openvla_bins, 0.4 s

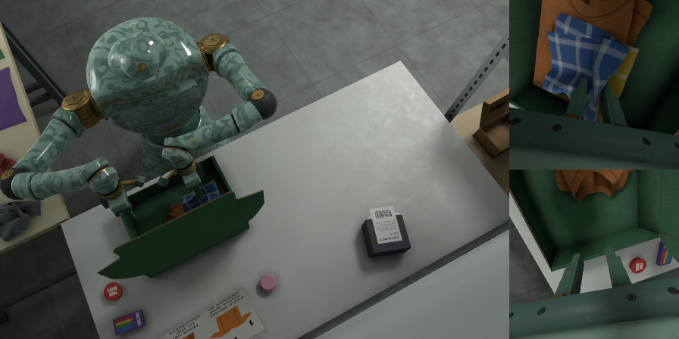R -381 126 1300, 15 55 82, 43 71 -55, 33. L -184 80 1421, 24 67 71, -40 -60 70, 21. Base. Camera 2210, -5 -37 -93

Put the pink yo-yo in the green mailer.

128 128 128 128 128 128 77 126 125 129 128 128 128 69 128 128 128
